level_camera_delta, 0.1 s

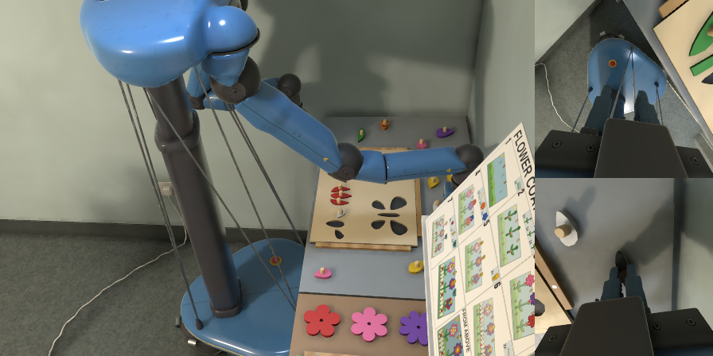R 398 1160 1078, 0 100 0, 99 0 -17, 10. L -45 1112 1444, 0 100 0, 54 0 -84, 35. Base. Camera 1185, -8 65 75, 99 13 0

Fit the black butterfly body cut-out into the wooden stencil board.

R499484500500500500490 L500500500500500500500 B500500500
